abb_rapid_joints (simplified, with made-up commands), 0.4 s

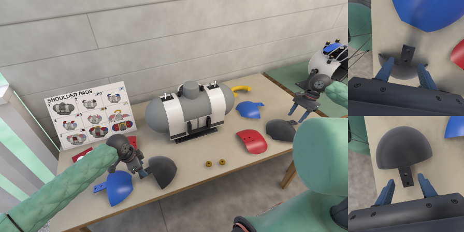R joints -4 75 12 120 97 -97 -67, 547 -523 83, -3 30 -95, 99 11 0, 56. L joints 116 80 -121 133 99 -69 -35, 533 342 83, 3 -29 -96, 100 10 0, 56. Torso joints 477. Base. Camera 26 316 827, 71 -20 -67, -32 -95 -6
T_ROB_R: MoveAbsJ [-4.2,75.3,11.8,119.5,97.1,-96.8,-66.9], v10, fine, tool0;
T_ROB_R: g_MoveTo 55.8;
T_ROB_L: MoveAbsJ [116.3,80.4,-121.3,133.4,99.3,-68.9,-34.9], v10, fine, tool0;
T_ROB_L: g_MoveTo 55.8;
Set_torso [476.8];
Set_base [0.0,0.0,0.0];

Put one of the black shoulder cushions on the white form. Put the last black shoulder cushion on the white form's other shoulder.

T_ROB_R: MoveAbsJ [-5.0,74.3,9.4,120.1,94.7,-94.8,-67.3], v100, fine, tool0;
T_ROB_L: MoveAbsJ [113.5,78.9,-122.6,133.3,96.4,-65.6,-34.3], v100, fine, tool0;
Set_base [0.1,-0.1,0.0];
